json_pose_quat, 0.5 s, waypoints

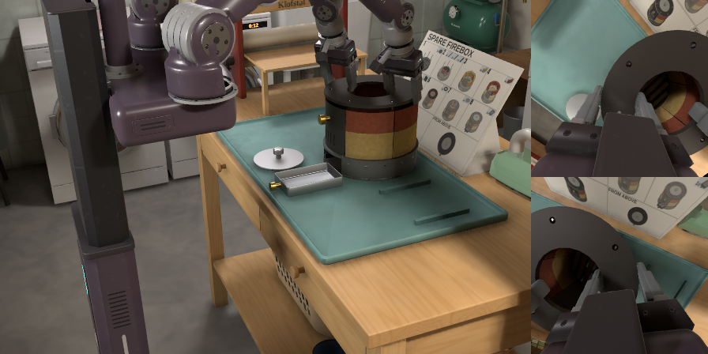R 626 18 210, 24 16 -96, 54 -84 0, 61. L 527 169 211, 24 16 -96, 55 -83 0, 60. Base. Camera -237 -1363 792, 30 84 -45, 93 -35 -4
{"right": {"position": [0.626, 0.018, 0.210], "rotation": [0.042, -0.949, -0.280, -0.137], "gripper": 0.061}, "left": {"position": [0.527, 0.169, 0.211], "rotation": [0.043, -0.948, -0.284, -0.140], "gripper": 0.060}, "base": [0.000, 0.000, 0.000]}

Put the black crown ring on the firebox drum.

{"right": {"position": [0.626, 0.017, 0.208], "rotation": [0.046, -0.949, -0.279, -0.139], "gripper": 0.050}, "left": {"position": [0.526, 0.170, 0.206], "rotation": [0.047, -0.949, -0.279, -0.138], "gripper": 0.050}}
